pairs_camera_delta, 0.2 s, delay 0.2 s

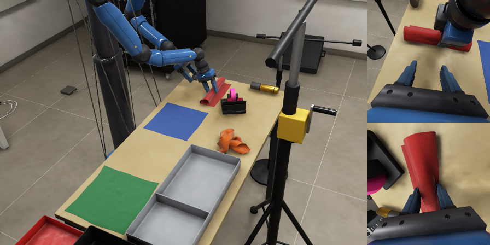R 160 -177 2105, 39 83 41, -80 8 60, 42. L 56 -260 2166, 67 73 14, -46 56 -69, 60. Base. Camera 1165, -6 -80 -60

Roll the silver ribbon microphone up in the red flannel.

R: position x=+0 y=+0 z=+0 rotation rx=+0.0 ry=+0.0 rz=+0.0 grip=-9 | L: position x=+0 y=+0 z=+0
